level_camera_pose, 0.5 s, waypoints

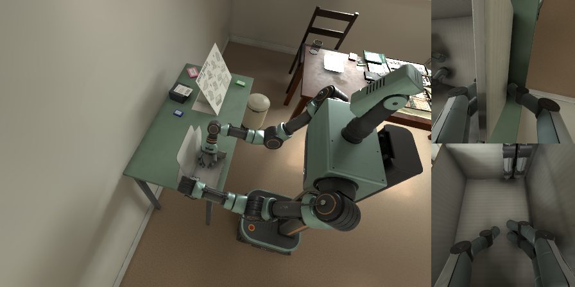R -3 1081 533, -16 81 -57, -97 -2 25, 11, tips 0 -14 146, 12 14 146, -12 13 147. L -64 1083 399, 9 95 31, -25 33 -91, 17, tips 0 16 144, 12 -18 146, -12 -18 146. Base. Camera 1906, 4 84 53, 100 -5 0
R499770383484581443403498525011t500500500i500500500m500500500 L484771350509595531475533409017t500500500i500500500m500500500 B500500500

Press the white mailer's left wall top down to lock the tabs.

R500772383486581443403500525013i500499500m500503501 L484760350509594533475534409021t500503502i500499501m500499501 B499500500
